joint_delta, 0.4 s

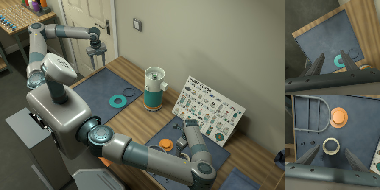R joints 84 70 -104 114 80 -73 -42, 491 -424 105, 0 1 -100, 100 -3 0, 102. L joints 104 64 -105 112 95 -85 119, 539 385 258, 0 0 -100, 95 -31 0, 64. Torso joints 783. Base. Camera -221 -744 1393, 50 46 -73, 69 -72 1

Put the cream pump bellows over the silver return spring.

R475510493490480527488500 B500500500
